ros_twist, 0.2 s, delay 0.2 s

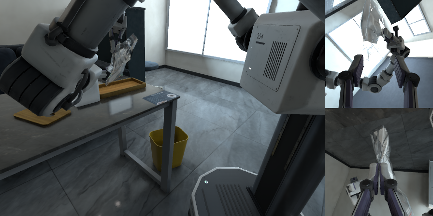R 637 -120 1000, -3 63 -78, -90 -36 -25, 1. L 633 97 995, -4 -100 -7, 80 -7 60, 50. Camera 479 547 1096, -3 -89 -45, -100 2 4

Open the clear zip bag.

right_twist: {linear: {x: -0.004, y: 0.015, z: 0.005}, angular: {x: 0.46, y: 0.42, z: -0.57}}
right_gripper: {position: 0.000}
left_twist: {linear: {x: -0.004, y: -0.026, z: 0.025}, angular: {x: -0.10, y: 0.98, z: 0.06}}
left_gripper: {position: 0.050}
